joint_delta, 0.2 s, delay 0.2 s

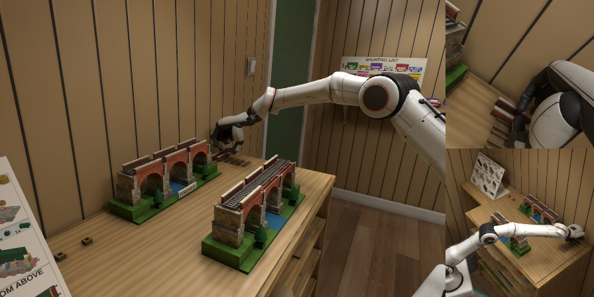R joints 8 49 56 27 41 -61, 918 -16 40, 19 7 -98, 92 32 20, 0, tips 24 52 155, 27 82 157, 8 61 106, -14 57 94, -30 55 85. Torso joints 423. Base. Camera 72 667 417, 74 -59 -32, -62 -79 2

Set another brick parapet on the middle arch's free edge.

R500506507515488489501t500500500i500500500m501501500r500500500l500500500 B500500500
